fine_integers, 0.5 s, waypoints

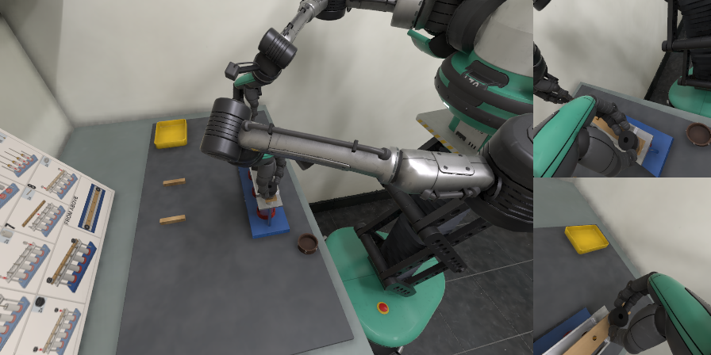R 537 -227 162, 0 1 -100, 43 -90 0, 26, tips 16 27 124, 24 68 125, 6 68 125, -10 42 56, -22 41 51. L 538 49 164, 0 1 -100, 58 82 1, 28, tips 16 -24 125, 24 -67 125, 6 -67 124, -10 -43 56, -22 -42 51. Base. Camera 619 401 551, -15 -69 -71, -98 21 0
53666,-22686,16191,-30601,-6875,-67,2607,1559,2671,12430,2381,6784,12547,601,6772,12546,-964,4160,5624,-2162,4139,5091,53826,4933,16411,-9485,-29918,-102,2788,1606,-2428,12469,2378,-6723,12479,648,-6709,12442,-1004,-4319,5577,-2185,-4152,5129,0,0,0

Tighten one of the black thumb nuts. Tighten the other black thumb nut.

53551,-22805,16205,-23550,-20774,20,3726,1559,2040,12431,2381,7211,12549,602,7314,12550,-956,4033,6235,-2168,3908,5614,53783,4984,16325,6183,-30774,-123,3530,1656,-2178,12365,2382,-7168,12482,649,-7189,12496,-1005,-4169,5977,-2185,-4052,5379,6,1,-2
